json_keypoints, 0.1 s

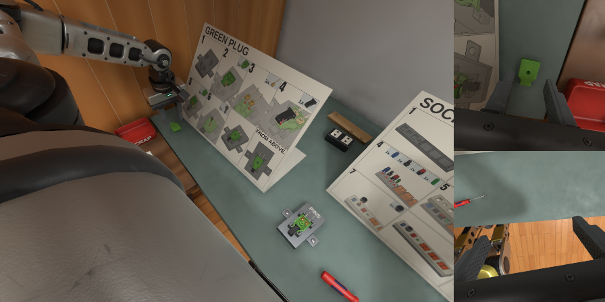R 270 -353 1140, 0 0 -100, 0 -100 0, 110. L 316 534 848, -1 0 -100, -98 18 1, 40. Base. Head 46 53. Camera 92 53 1330, 42 43 -80, 72 -70 0
{"right": {"points": [270.0, -353.3, 1260.4, 270.1, -288.3, 1140.4, 270.0, -418.3, 1140.4]}, "left": {"points": [317.0, 533.4, 967.8, 286.7, 539.0, 848.0, 345.9, 528.5, 847.6]}, "base": [0.0, 0.0, 0.000], "head": [0.798, 0.920]}

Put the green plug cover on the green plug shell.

{"right": {"points": [270.1, -353.2, 1260.3, 270.2, -288.3, 1140.3, 270.1, -418.3, 1140.3]}, "left": {"points": [317.3, 533.5, 964.9, 287.0, 539.3, 845.1, 346.2, 528.8, 844.7]}}
